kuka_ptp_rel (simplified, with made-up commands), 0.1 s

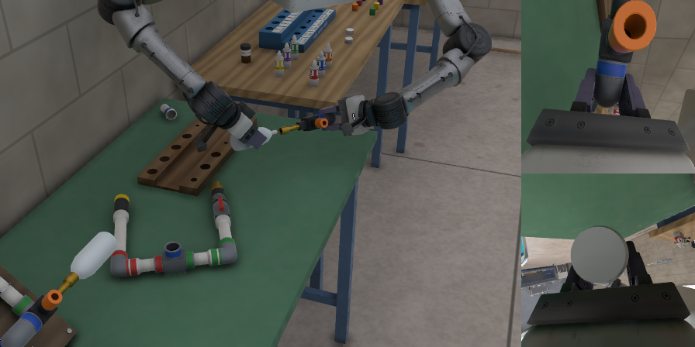R joints 66 84 -106 111 124 -51 87, 306 -370 948, -15 65 -74, -99 -10 11, 44. L joints 49 9 -91 84 125 -60 -17, 280 -144 927, -73 -60 -32, -40 0 92, 34. Torso joints 452. Base. Camera 1591 -951 1730, -77 36 -53, 44 90 -3

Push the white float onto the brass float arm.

R: PTP_REL {A1 -0.16, A2 -0.13, A3 -0.08, A4 0.26, A5 -0.23, A6 0.40, A7 0.26}
R: GRIP(33.7)
L: GRIP(0.0)
